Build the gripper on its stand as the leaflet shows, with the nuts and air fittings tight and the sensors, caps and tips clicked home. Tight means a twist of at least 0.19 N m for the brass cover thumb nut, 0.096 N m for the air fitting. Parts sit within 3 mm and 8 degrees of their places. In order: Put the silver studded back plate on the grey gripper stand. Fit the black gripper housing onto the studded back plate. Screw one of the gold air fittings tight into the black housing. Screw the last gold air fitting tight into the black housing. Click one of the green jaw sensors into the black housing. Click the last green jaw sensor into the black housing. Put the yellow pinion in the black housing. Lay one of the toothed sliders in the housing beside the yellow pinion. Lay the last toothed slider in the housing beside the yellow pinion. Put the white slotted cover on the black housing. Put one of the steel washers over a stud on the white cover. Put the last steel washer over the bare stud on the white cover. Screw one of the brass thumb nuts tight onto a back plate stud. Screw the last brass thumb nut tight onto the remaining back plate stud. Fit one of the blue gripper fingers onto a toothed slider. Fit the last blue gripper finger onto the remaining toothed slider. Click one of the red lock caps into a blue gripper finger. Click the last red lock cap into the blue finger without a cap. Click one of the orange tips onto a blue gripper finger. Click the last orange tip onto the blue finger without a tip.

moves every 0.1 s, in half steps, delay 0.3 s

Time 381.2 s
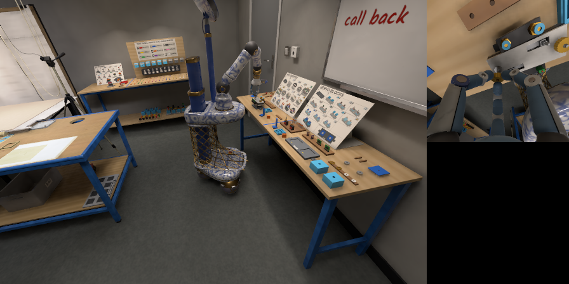C532 R588647680495600501429498430016t500483646i514508646m487507646e564540615

R506492487501500502500
R508490486
R508490486
R504494491498500501500
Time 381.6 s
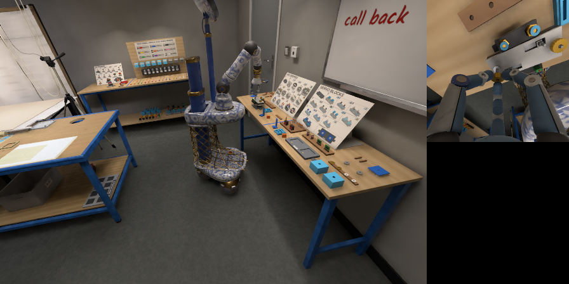C532 R589645679495600501429498430016t500483646i514508646m487507646e563540615

hold
hold
hold
hold
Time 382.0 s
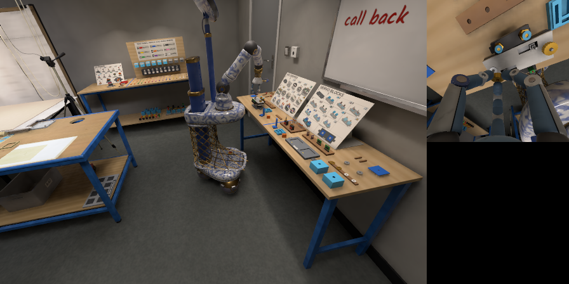C532 R590643676494600501429497430016t500483646i514508646m487507646e563539612

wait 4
R498506508
R496514517
R498514515501500497500
R498510508
R496508505
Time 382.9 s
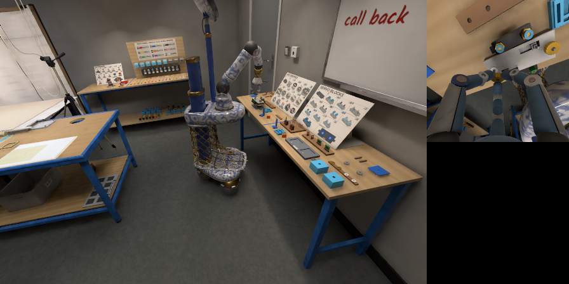C532 R589644678494600501429497430016t500483646i514508646m487507646e563540613

hold
R497504499i497497499
R497506499t500504499m504498498
R497506499t500504498i496496498m505498497
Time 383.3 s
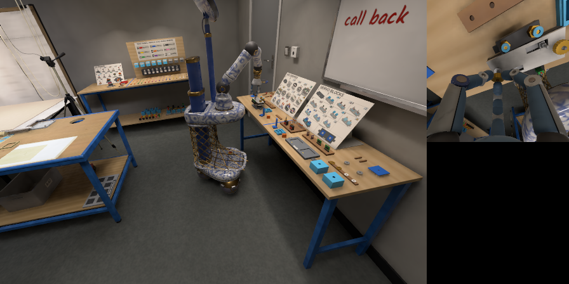C532 R589647680495600501429498430016t500483646i514508645m487507645e565541615

R497508499t501505498i494495497
R498510501
R500510500i494497497
Rm504497498
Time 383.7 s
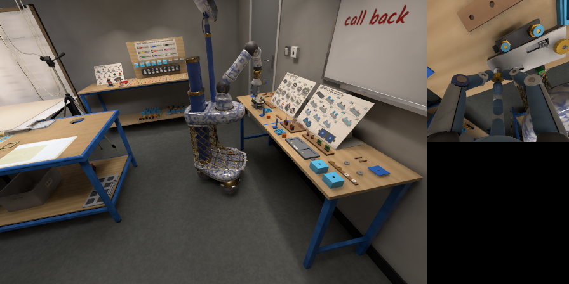C532 R589647680496600501429498430016t500483646i515507646m488507645e564540615

R499510498
hold
hold
hold
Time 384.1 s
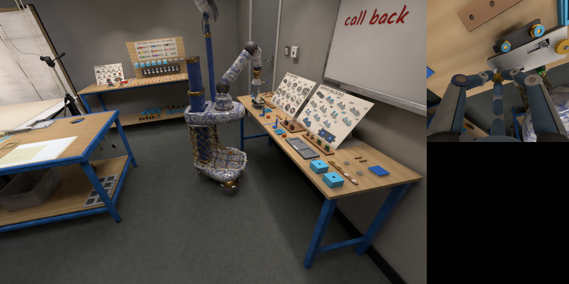C532 R589647680496600501429498430016t500483645i515508645m488507644e565541615

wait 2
R499506498
R499504498
R500502500
R500500500
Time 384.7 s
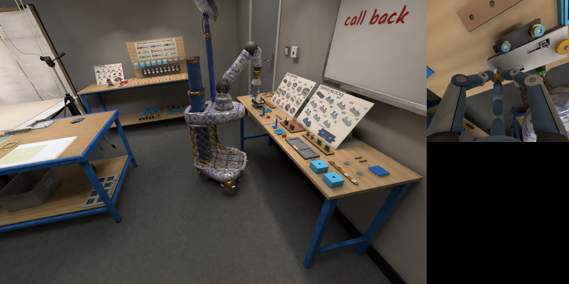C532 R589647680496600502429498430016t500483645i515508645m488507644e565541615

R497498499
R497494499
R500492500t501504498i495496498m504498498
R502492499
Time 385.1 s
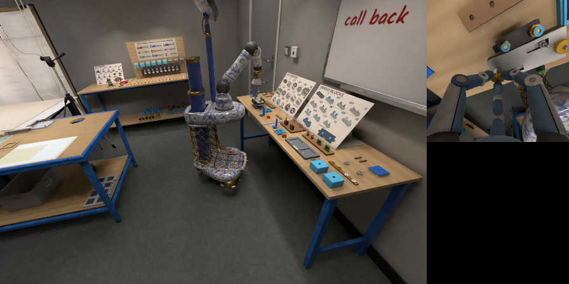C532 R589647680496600501429498430016t500483645i514508645m487507645e564541615

R503492493
R504490488
R506490487501500502500t500503499i496497499m502498499
R506490487499500503500
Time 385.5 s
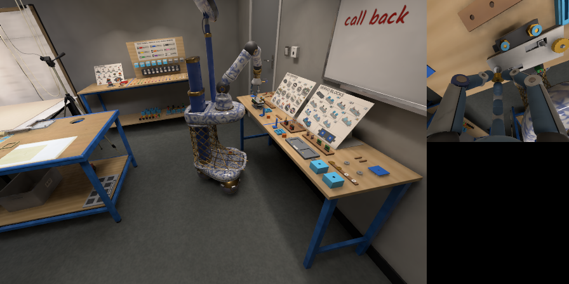C532 R589645679496600501429498430016t500483645i514508646m487508645e564540615

hold
R501498497i496497498
hold
hold
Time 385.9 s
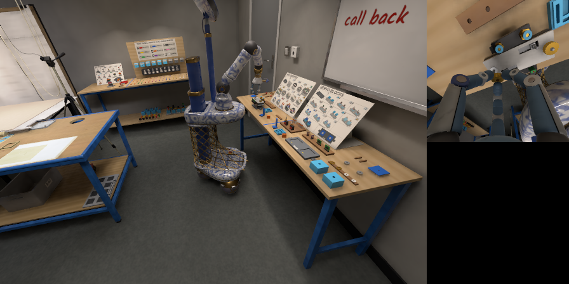C532 R590643677494600501429497430017t500483646i514508646m487507645e563539613

hold
hold
hold
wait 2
R495506508
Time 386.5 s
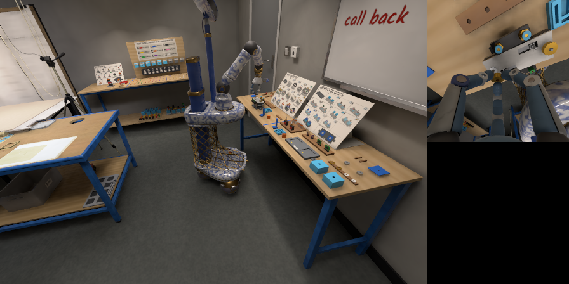C532 R590643676494600501429497430017t500483646i514508646m487507645e563539612

R492512517
R492512517501500497500
R493510511
R494508506
R497506502
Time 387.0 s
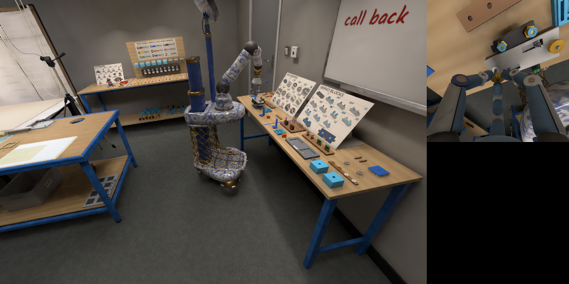C532 R589645679495600501429497430017t500483646i514508646m487507645e564540614

R497504499
R497502499
R497504499
R498504501
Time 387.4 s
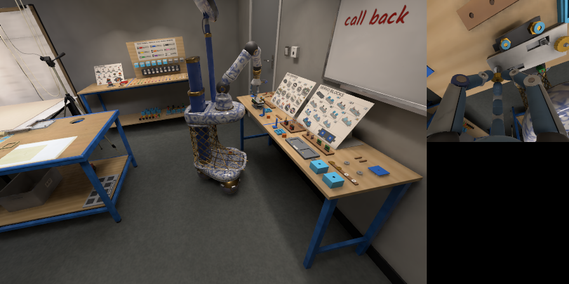C532 R588647680495600501429498430017t500483646i514508646m487507645e564540615

R500504500
R500504500
R500504500t500503499m503499499
Ri496496498m504499499
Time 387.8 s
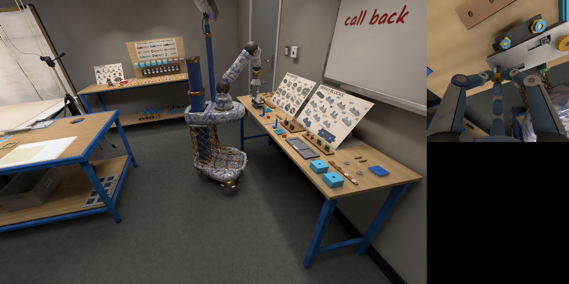C532 R587648680496600501429498430016t500483646i514508646m487507645e564540616

Rt500504498i496495497m506499498
Rt500505498i495494497m507498497
hold
Ri496495498
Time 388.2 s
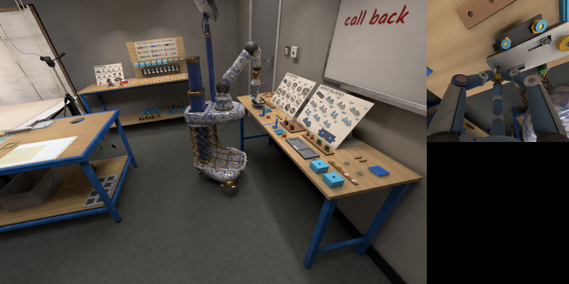C532 R587648680496600501429498430016t500483646i513508646m487507646e565541616

hold
hold
R502500499
R502496499
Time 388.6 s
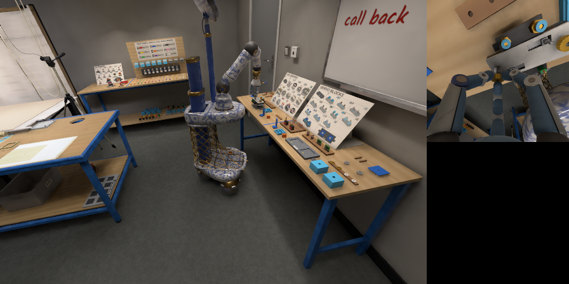C532 R587648680496600501429498430016t500483645i514508645m487507646e565541616

R500494500
R500494500t500502499i496497498m503499498
R500492500m503498498
R500492500
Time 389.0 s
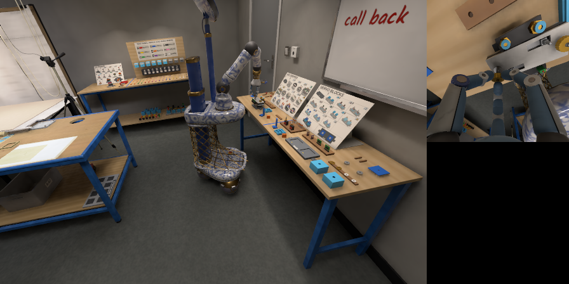C532 R588648680496600501429498430016t500483645i515507646m488508645e564540616

R499492498
R501492497
R505492492
R509492488499500503500
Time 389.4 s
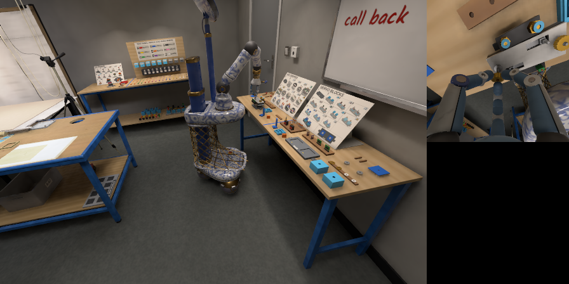C532 R587646680496600501429498430017t500483646i515507646m487507645e564540615

R509490485
R510492487
R506494491
hold
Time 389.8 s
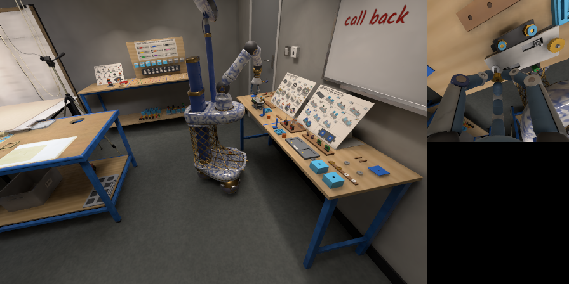C532 R589644678494600501429497430017t500483646i515507646m487507645e563539614

hold
hold
hold
hold
hold
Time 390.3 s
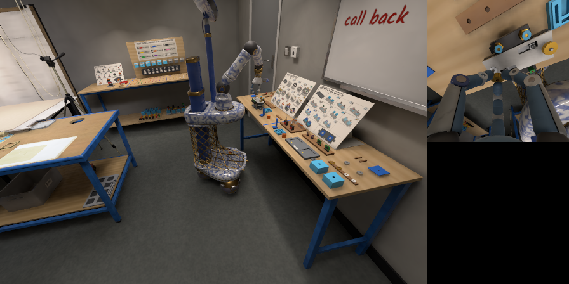C532 R590643676494600501429497430017t500483646i515507646m487507645e563539612

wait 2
R498506508
R494512518501500497500
R496512517
R496508509
R498506504
R498506501
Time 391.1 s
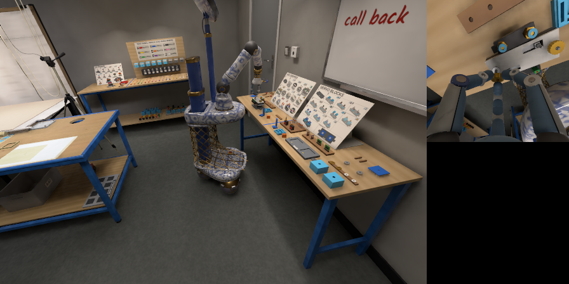C532 R589645679495600501429498430017t500483646i515507646m487507645e564540614

R497504499
R497502499
R496502500
R496504500i495498498m503498498
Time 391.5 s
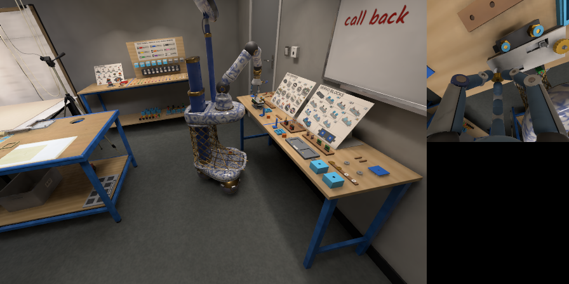C532 R589647680496600501429498430017t500483646i515507646m487507645e564540615

R497504499
R498504501
R500504500
R502504499
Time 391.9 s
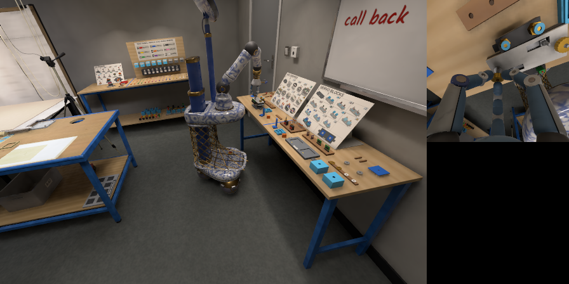C532 R588647680496600501429498430017t500483646i514508646m487507645e564540615

hold
hold
hold
hold
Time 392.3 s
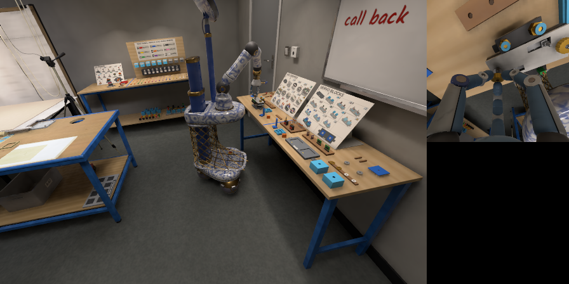C532 R588648680496600501429498430017t500483646i514508646m487507645e565541616

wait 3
R500506500
R502512499500502500500
R502512499500518500500
R503512501500540500500t500503499i495496498m504497499
R502510499500570500500
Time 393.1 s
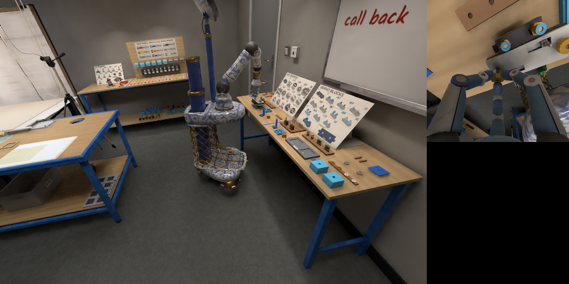C532 R588649680496600501429498430016t500483645i514508646m487507645e565541616

R502510499500594500500
R502510499502604499500i495498498m503496499
R502508499502608499500i496500499m503495499
R502508499502608499500i496502499m503493498
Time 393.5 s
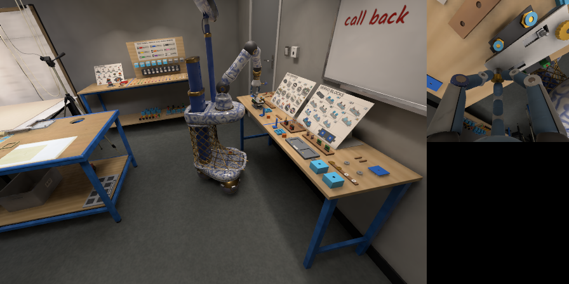C532 R588649680496600503411498454017t500482646i514507645m487508644e563539617

R503508501503608501500
R503508498501608502500m503491498
R503508498500608500500
R502508499500608500500
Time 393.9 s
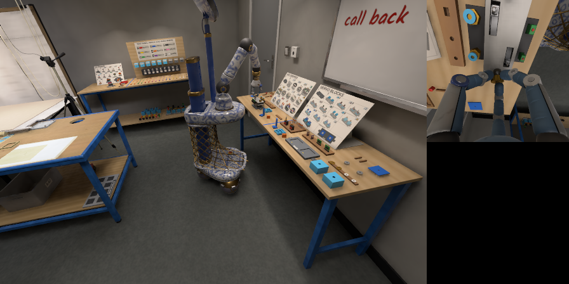C532 R588649680500600506405498531016t500482646i514505645m487510645e556534623

R502508499501608502500
R503508498501610502500i495503500
R501508497500610500500
R501508497500608500500
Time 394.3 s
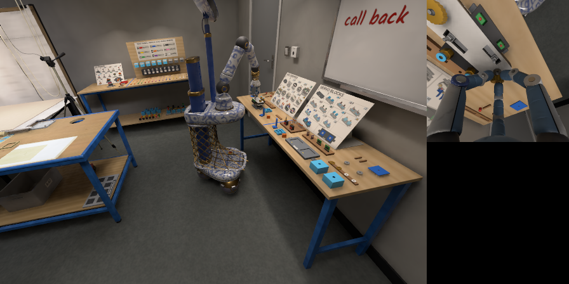C532 R588649680504600505457497590017t500482646i514505644m487509645e549532628

R498508497501608502500
R498508497501608502500
R499508498501608502500t500505498i497498499
R497508499501608502500
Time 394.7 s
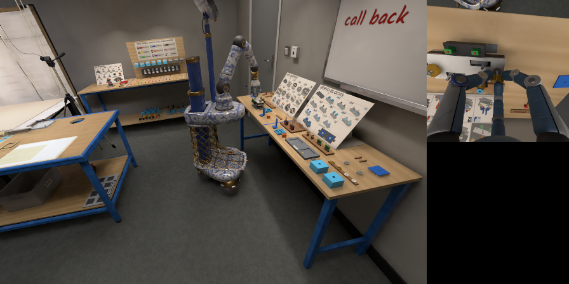C532 R589649680507600501537496593017t500482646i513509645m487508645e545530634

R497506499501608502500i497496498m506495497
R498504501501608502500i496496497m508496496
R499502503501606502500
R499500503503608501500e490504525
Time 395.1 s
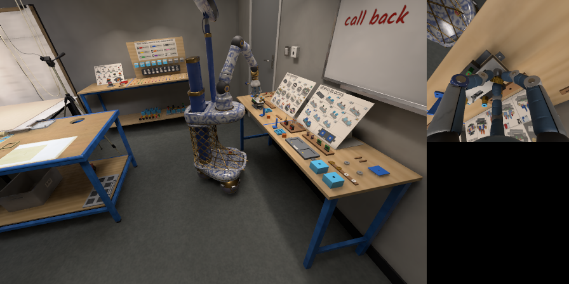C532 R589650679506600497593496537016t500483646i511508645m485506646e542531639

R499500503503608501500i498499500m509497496
R499500503501606502500
R501500502501606502500
R501502502500608500500i496499498
